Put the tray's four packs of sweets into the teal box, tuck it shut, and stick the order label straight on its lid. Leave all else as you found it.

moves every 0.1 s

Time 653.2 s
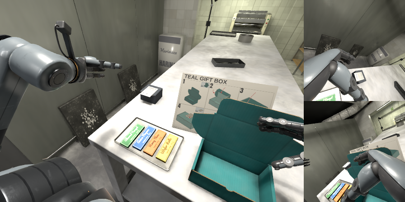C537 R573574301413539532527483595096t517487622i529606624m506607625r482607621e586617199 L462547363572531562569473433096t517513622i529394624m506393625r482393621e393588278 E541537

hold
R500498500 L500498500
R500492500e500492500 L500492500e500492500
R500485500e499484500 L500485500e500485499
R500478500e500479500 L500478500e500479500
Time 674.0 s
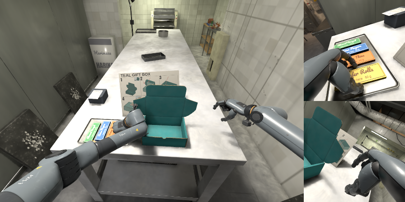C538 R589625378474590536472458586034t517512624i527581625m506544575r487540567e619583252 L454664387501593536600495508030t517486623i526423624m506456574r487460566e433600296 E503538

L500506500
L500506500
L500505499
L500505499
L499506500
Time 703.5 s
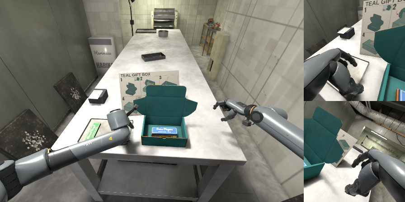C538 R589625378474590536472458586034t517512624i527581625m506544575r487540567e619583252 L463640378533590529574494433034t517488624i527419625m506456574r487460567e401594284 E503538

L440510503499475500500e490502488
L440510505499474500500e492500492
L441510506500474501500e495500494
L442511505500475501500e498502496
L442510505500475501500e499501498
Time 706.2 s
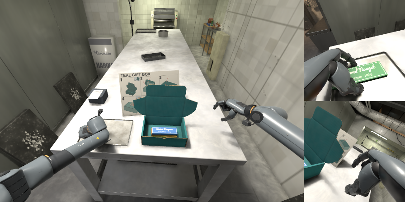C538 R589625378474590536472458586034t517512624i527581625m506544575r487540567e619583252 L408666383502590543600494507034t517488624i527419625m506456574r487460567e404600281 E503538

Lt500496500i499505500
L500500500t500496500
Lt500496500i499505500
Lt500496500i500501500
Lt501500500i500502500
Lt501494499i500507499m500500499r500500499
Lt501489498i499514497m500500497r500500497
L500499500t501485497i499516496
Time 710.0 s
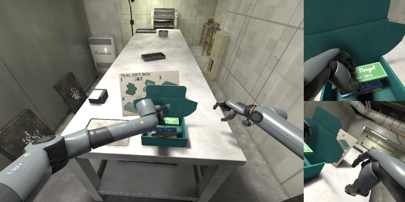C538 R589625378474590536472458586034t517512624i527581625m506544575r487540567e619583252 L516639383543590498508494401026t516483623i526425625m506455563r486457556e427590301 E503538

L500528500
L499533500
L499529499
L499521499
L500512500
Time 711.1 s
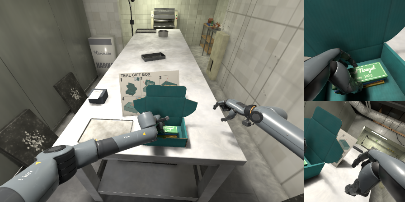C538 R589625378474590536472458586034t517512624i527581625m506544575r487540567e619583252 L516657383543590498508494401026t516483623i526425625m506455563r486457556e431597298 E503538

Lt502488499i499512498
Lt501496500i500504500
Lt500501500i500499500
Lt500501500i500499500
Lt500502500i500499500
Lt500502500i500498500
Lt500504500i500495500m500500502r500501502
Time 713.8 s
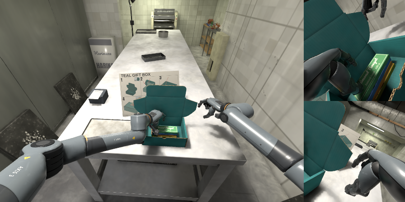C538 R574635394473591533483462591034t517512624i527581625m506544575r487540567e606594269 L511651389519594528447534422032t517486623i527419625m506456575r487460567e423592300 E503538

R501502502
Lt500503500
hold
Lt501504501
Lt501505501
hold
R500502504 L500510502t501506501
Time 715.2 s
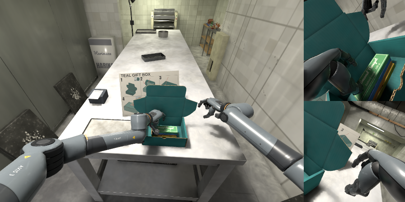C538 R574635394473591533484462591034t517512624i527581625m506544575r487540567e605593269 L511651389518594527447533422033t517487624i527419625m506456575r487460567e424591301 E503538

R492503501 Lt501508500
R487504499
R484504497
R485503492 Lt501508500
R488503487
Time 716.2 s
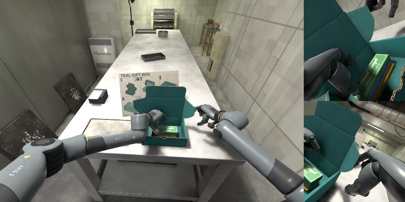C538 R562636381473590533484462591034t517512624i527581625m506544575r487540567e605602258 L511651389518594527447533422034t516488623i527419625m506456575r487460567e423591301 E503538

R479502488 Lt502508501
R479502491
R478501494i500501500 L500511501
R478501493 Lt501509500
R479500490 Lt501509500
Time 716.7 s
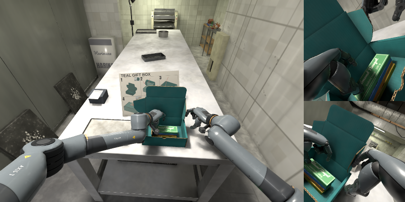C538 R550636375473590533484462591035t517511624i527581625m506544575r487540567e601608255 L511650389518594527447533422034t517488624i527419625m506456575r487460567e423591301 E503538

R484500485499500500500
R489499482 L499511500501499499500
R494500484
R497500490
R499501496
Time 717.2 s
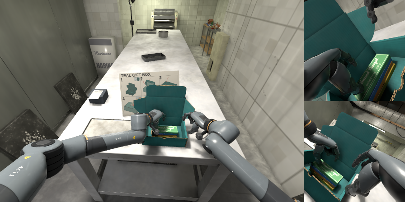C538 R545635367473591533484462591035t517511624i527581625m506544575r487540567e600611249 L511650389519594528447534422034t518488624i527419625m506456575r487460567e424592300 E503538

Lt500509500
Lt500509499
hold
R499501504 L500510500
R494503508500498498500 L500505500t500509500
R486504515501496496500 L499497500t500509500e496498500
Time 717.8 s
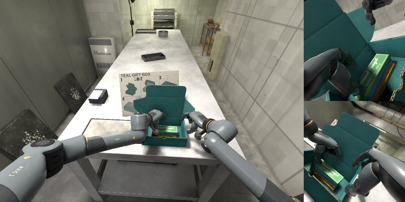C538 R544635368474591532481463591035t517511624i527581625m506544575r487540567e599611250 L511650389518594528447533422036t517490623i527419625m506456575r487460567e423591300 E503538

R475506525501493493500 L496484499500499498500e488490501
R465508532501490491500 L490472498500498497500t500504500
R463511533501490490500 L478468494499495495500t500495501
R466514529502491491500 L466471490498492492500t500492501
R476520520502494494500 L456476487497490490500
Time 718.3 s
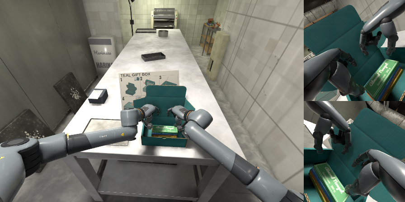C538 R527642383484594531461465585035t517511624i527581625m506544575r487540567e590608269 L500636385525593528458536417037t517491624i527419625m506456575r487460567e411586296 E503538

R487524511501497497500 L450480489497489490500e459495473
R495525504 L447486496498491492500e464490476
R500522500 L448491506498494495500
R501518499500500500500 L449496516
R500513500 L452500524
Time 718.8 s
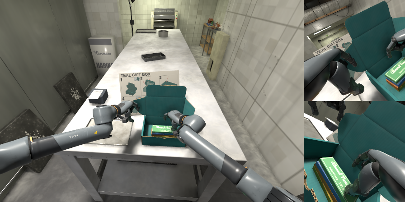C538 R525652386485594531459465584035t517512624i527581625m506544575r487540567e584610272 L472631388531591528472537412035t517489624i527419625m506456575r487460567e393580286 E503538

R500509501 L461503531
R501510500 L474505534
Rt500499500 L487506531
L495506524
R501509501500500500500 L499504513
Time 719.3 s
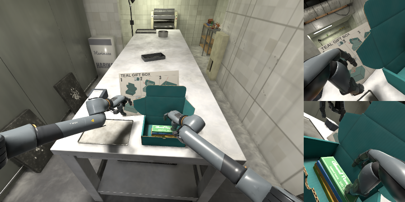C538 R525652386485594531459466584033t517513623i527581625m506544575r487540567e584610272 L463632402531591528471537412035t517489624i527419625m506456575r487460567e397575293 E503538

R501509501t500497500 L500502505
hold
hold
Rt500496501
hold
L500502503
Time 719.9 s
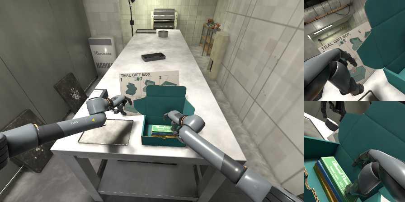C538 R525652386485594531458466584033t516513623i527581625m506544575r487540567e584610273 L463632403531591528471537412035t517489624i527419625m506456575r487460567e398575293 E503538

Rt501496501 L500503504
hold
Rt501495500
hold
Rt501495500
Rt500494500 L501501502
L505502501
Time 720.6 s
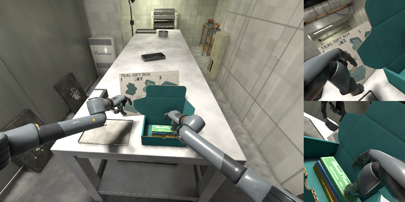C538 R525652386485594531458466584034t517513624i527581625m506544575r487540567e584610273 L463633403531591528471537412035t517489624i527419625m506456575r487460567e399575294 E503538

L509502499
L514503496
L517503493
L515503488
L510502484
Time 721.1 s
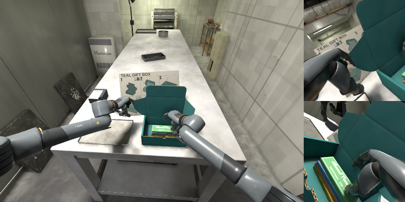C538 R525652386485594531458466584034t517512623i527581625m506544575r487540567e584610273 L469634400531591528472537411035t517489624i527419625m506456575r487460567e399579292 E503538

Rt501494500 L509502480
Rt501494501 L511501478e491506488
L515500479i500500499e493505490
R503510500t502495501 L518500481e496505493
R503510500 L521501484e500506496
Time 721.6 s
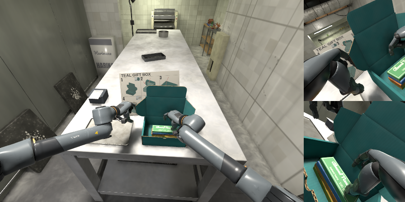C538 R525652386485594531458466584034t516512624i527581625m506544575r487540567e584610273 L474634388531591528472537411034t517489624i527419625m506456575r487460567e395583286 E503538

L522501486e502507498
R501510500 L522501489500500500500e504507500
L522501493
L517500497i500499501
R502510500t501493499 L509498500
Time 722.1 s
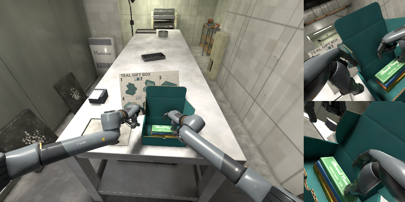C538 R525652386485594531458466584034t517512624i527581625m506544575r487540567e584610273 L483634383531591529472537411034t517489624i527419624m506456575r487460567e397587286 E503538

L495496504500501500500
L484493510501502499500
L477490520503505496500
Rt500493500 L476486529504507495500
L483480537503508495500
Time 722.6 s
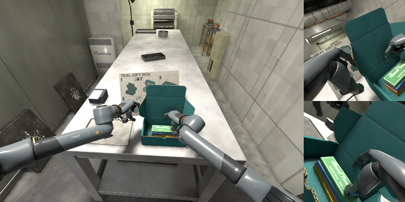C538 R525652386485594531458466584034t517512623i527581625m506544575r487540567e584610273 L476629390537588530468542415035t517489624i527419625m506456575r487460567e395582287 E503538

L492477539500508496500
Rt500493501 L499479531497504498500i500501500
Rt500493501 L501484521496501501500
L501492510
hold
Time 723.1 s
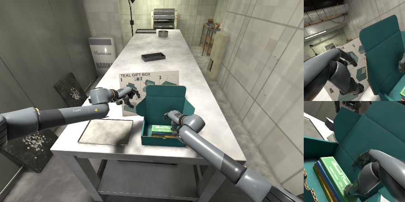C538 R525652386485594531458466584034t517512624i527581625m506544575r487540567e584610273 L475618403541588525463541417034t517489624i527419625m506456575r487460567e401563298 E503538

hold
hold
R502504499t500498500i500497500
R502496499t500507500i499491500
R501481498501502501500t500510500i499488500
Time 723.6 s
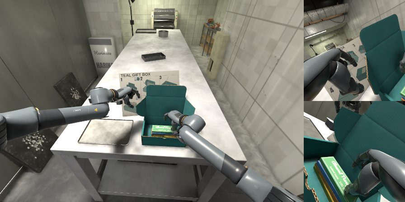C538 R525652385485594530458466584033t517512624i527580625m506544575r487540567e585610272 L475619403541588524463541416034t517489624i527419625m506456575r487460567e401563298 E503538

R500465497502505502500t500511500i499490500 L500500500
R500455495503510503500t500504500i500496500
R499449496505516504500t500503500i500498500
R500446497506522506500i500498500
R500445499507526507500t501512497i499488497m500500498r500501498e473513498
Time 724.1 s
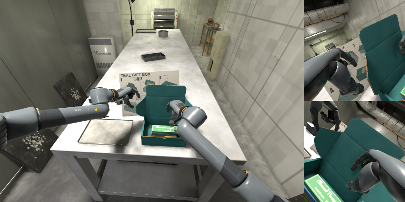C538 R525631384487591538477459588017t517522624i525569625m506544575r487540567e580614268 L475619403541588524463541416034t517489624i527419625m506456575r487460567e401563298 E503538

R500444499507528507500t500503500i500498500m500500499r500501500
R500443499507528507500t500499500i500503501m500500501
R500445500507527507500m500500501r500500501
R499450503507525506500e475489524
R499463511505519504500e488481528
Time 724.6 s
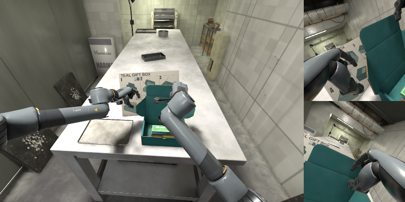C538 R526598385499584555530448580014t517525623i525568625m506544575r487541567e565615275 L475619403541588524463540416034t517489624i527419625m506456575r487460567e401563298 E503538

R501476519503513503500e492480526
R502489524
R502497525501502500500
R501501520
R500501512
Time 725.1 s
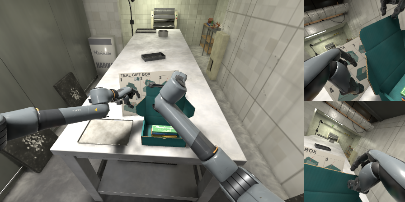C538 R527592396504582557541446574015t517525623i525568625m506544575r487541567e561607284 L475619402541588524463540416034t517489624i527419625m506456575r487460567e401563297 E503538

R500500505
hold
R501500500
hold
hold
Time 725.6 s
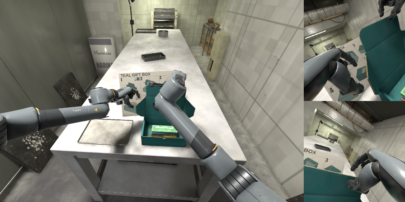C538 R527592398504582557541446574015t517525623i525568625m506544575r487541567e561606285 L475619402541588524463540416034t517489624i527419625m506456575r487460567e401563298 E503538

hold
R499499499
R499498498
R499499498
hold
R500500499
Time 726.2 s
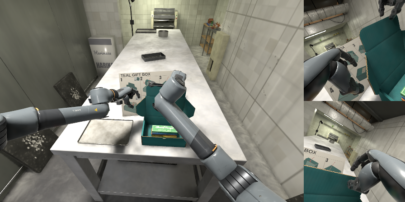C538 R526592397504582557541446574015t517525623i525568625m506544575r487541567e561606285 L475619402541588524463540416034t517489624i527419625m506456575r487460567e401563298 E503538

hold
hold
R500504500
R500509501
R500513502
R500513501
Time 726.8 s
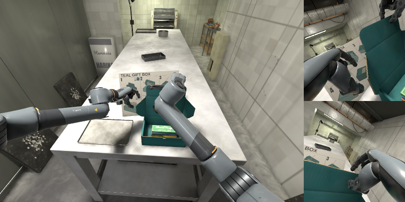C538 R526595398504582557541446574015t517525623i525568625m506544575r487541567e561607284 L475619402541588524463540416034t517489624i527419625m506456575r487460567e401563298 E503538

R499508500
hold
R500499500
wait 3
Rt500505500i500495500
hold
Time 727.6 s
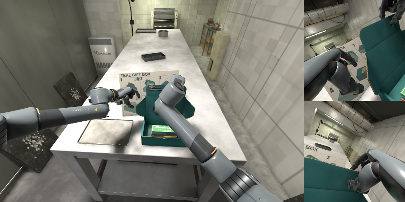C538 R526597398504582557541446574013t517526623i525567625m506544575r487541567e561608283 L475619402541588524463540416034t517489624i527419625m506456575r487460567e401563298 E503538

Ri500495500
Rt500504500i500495500
Ri500495500
Rt500503500i500494500
Rt500503500i500494500
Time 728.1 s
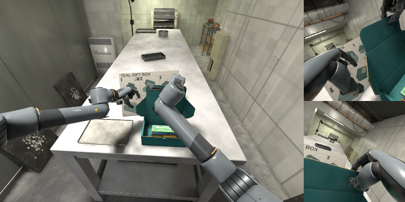C538 R526597398504582557541446574003t517532623i525558625m506544575r487541567e561608283 L475619402541588524463540416034t517489624i527419625m506456575r487460567e401563298 E503538

Rt500504500i500494499
Ri500494499
Rt500504500i500498500
Rt500504499i499495498
Rt501510497i499489495m500500497r500500497
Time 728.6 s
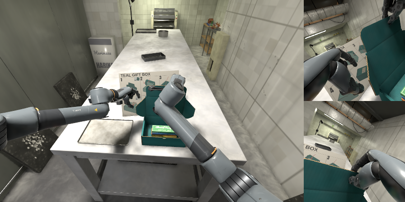C538 R526597398504582557541446574000t517535624i524554625m506544575r487541567e561608283 L475619402541588524463540416034t517489624i527419625m506456575r487460567e401563298 E503538

Rt502515495i499484493
Ri499487494m500500497r500500497
R500500499501500500500t502515495i499487495m500500497r500500497
R500501496504500500500m500500497r500500497
R500501492508500499500m500500497r500500497
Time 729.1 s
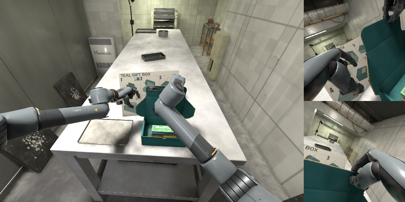C538 R526597398504581558541446573000t516536623i524551624m506544570r487541562e561609282 L475619402541588524463540416034t517489624i527419625m506456575r487460567e401563298 E503538

R500503488513501499500
R500505485518501499500i499487494m500500497r500501497
R500506483521500499500e519514478
R500508483522500498500
R500510484522500498500t503515495m500500497r500501498
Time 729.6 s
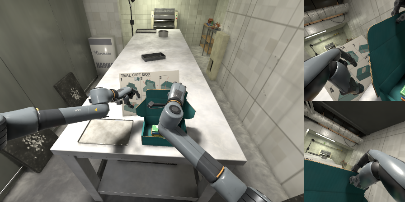C538 R526598390506558581540424551000t516536623i524551624m506544566r487542558e569616272 L475619403541588524463541416034t517489624i527419625m506456575r487460567e401563298 E503538

R500512484520500498500
R500515485518500499500
R500517487516500499500
R500519490513499499500
R501520492511499499500
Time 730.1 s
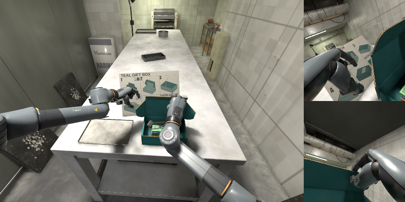C538 R525603383506532594538412527000t516538623i524552624m506544564r486543556e575618267 L475619403541588525463541416034t517489624i527419625m506456575r487460567e401563298 E503538

R501522494508500499500
R501521496506501499500
R501521497505501499500
R501518499504500500500t502509496m500501500
R502514500502500500500
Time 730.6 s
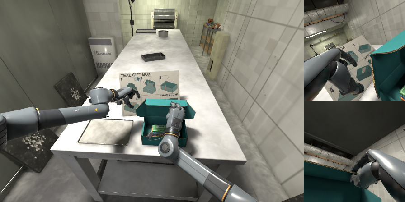C538 R525611379506519598537408515000t517540622i524552624m506544564r486543556e575618266 L475619403541588524463541416034t517489624i527419625m506456575r487460567e401563298 E503538

R502510501
hold
R501504502
Rt503512496
hold
R501503501t502507498i500493497
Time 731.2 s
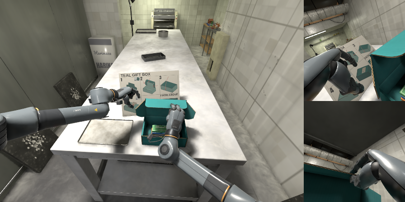C538 R525613378506517598537408513000t517538622i524551624m506545564r486543556e575618266 L475619403541588524463541416034t517489624i527419625m506456575r487460567e401563298 E503538

R501502500t500501500i500499500
R501502497498500500500t500499500i500501500
R501500493496500500500t500499500i500501500
R501498489490501500500t500497500i500501499
R501497486481501501500t500497500i500501499
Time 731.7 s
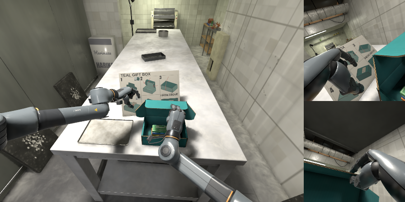C538 R525613374507528596537410523000t516535623i524555625m506545564r486543556e576619262 L475619402541588524463540416034t517489624i527419625m506456575r487460567e401563298 E503538

R503497484473501502500t500491500i501510499m500499504r500499503e500510476
R507496485468500502500t500486500i501517499m500499507r500499505e495510480
R512497488466499502500t500482501i502523499m500499507r500499505e492507487
R519500491467498501500t500481501i502524498m500500506r500499506e495503495
R527503493471493499500t501488501i502519498m500500504r500499505
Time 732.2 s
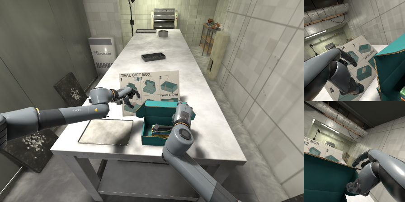C538 R530613367504572569540436565030t516516624i527582624m506544572r487541562e574624254 L475619403541588524463541416034t517489624i527419625m506456575r487460567e401563298 E503538

R534506493477485498500t500495500m500500503r500499504
R540508493484477498500i500503500
R545509494490470498500i500497501
R546510499495468499500i499493502e569459479
R544509510498470502500i499490502e564448490
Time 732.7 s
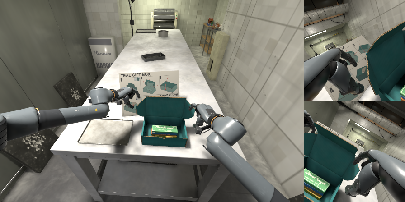C538 R552619364480588543496456590039t516511624i527589624m506544574r487540566e599612245 L475619403541588524463541416034t517489624i527419625m506456575r487460567e400563298 E503538

R539505522500475505500i499491502e552441506
R529502534502481506500i499494501e536441524
R521501543501486506500i500496501e523438540
R513499549499492504500i500498500
R505498552496497501500
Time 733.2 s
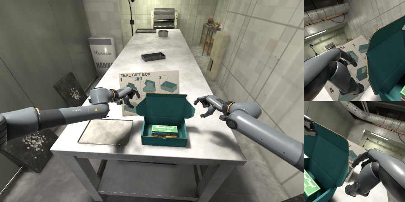C538 R563620384462586534475455586034t516511624i527581625m506544574r487540566e616583259 L475619402541588524463540416034t517489624i527419625m506456575r487460567e401563298 E503538

R496499542495499500500
R494498529496500499500
R497499515
R500499505
hold
